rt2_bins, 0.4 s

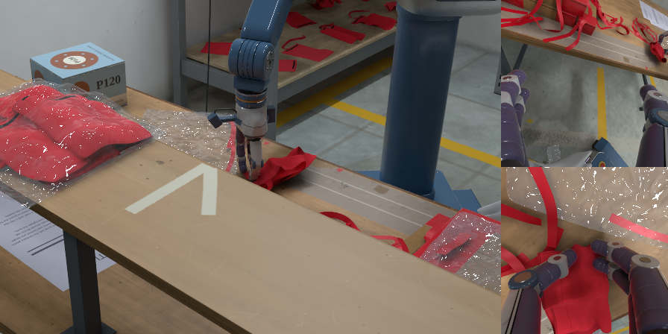R 584 -538 778, -2 1 -100, -98 -17 2, 16, tips 0 -17 147, 12 15 147, -12 17 146. L 640 38 912, 43 -70 -57, -66 -68 33, 126, tips 0 75 145, 12 -74 147, -12 -74 147. Camera 2009 -675 1598, -87 8 -49, 9 100 2

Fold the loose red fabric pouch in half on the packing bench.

0 124 127 128 127 128 127 255 128 126 128 128 124 127 128 125 128 128 128 128 128 128 128 0 128 128 128 128 128 128 128 128 128
